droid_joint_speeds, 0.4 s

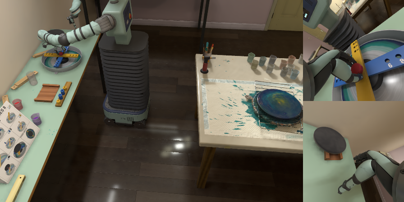R joints 111 42 -115 112 -137 92 -67, 474 -141 165, 0 1 -100, 71 -70 0, 81, tips 13 -10 103, 18 89 104, 3 90 105. L joints 69 36 -67 58 150 -123 -81, 485 174 78, 0 -1 -100, 92 39 0, 33, tips 13 -17 104, 18 -62 105, 3 -62 104. Torso joints 281. Base. Camera -535 1916 1376, 10 -70 -71, -99 -14 0

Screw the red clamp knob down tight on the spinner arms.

[0.00, 0.00, 0.00, 0.00, 0.00, 0.00, 0.00, 0.00, 0.000, 0.000, 0.000, 0.000, 0.000, 0.000, 0.000, 0.000, 0.000, 0.01, -0.01, -0.01, -0.02, 0.02, -0.03, 0.00, 0.46, -0.003, 0.016, 0.000, 0.000, -0.009, 0.000, 0.000, -0.009, 0.003, 0.000, 0.000, 0.000, 0.000]
